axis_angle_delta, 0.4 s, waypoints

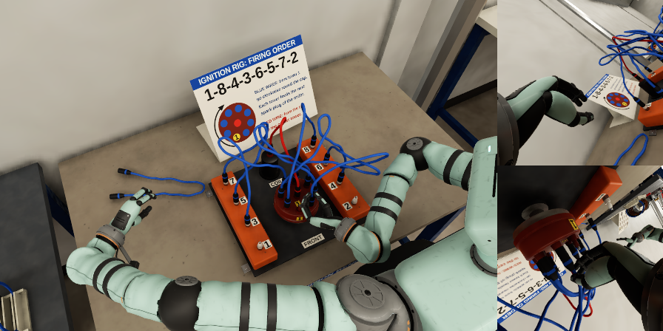R 387 108 168, 96 -26 7, 27 93 -25, 4, tips 11 32 103, 18 50 105, 5 47 104. L 523 513 240, 49 -57 -66, -40 52 -75, 22, tips 13 -22 105, 20 -57 105, 5 -57 105. Base. Camera 4 460 1052, 52 -22 -83, -43 -90 -3

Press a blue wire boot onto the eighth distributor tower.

right position: 0.0 0.0 -0.8; rotation: -0.42 0.90 0.04 0.6; gripper: 0.0; thumb: 0.3 1.5 -0.6; index: 0.0 -0.8 -0.2; middle: 0.0 -0.5 -0.3
left position: 0.1 0.0 0.0; thumb: 0.0 0.0 0.0; index: 0.0 0.0 0.0; middle: 0.0 0.0 0.0
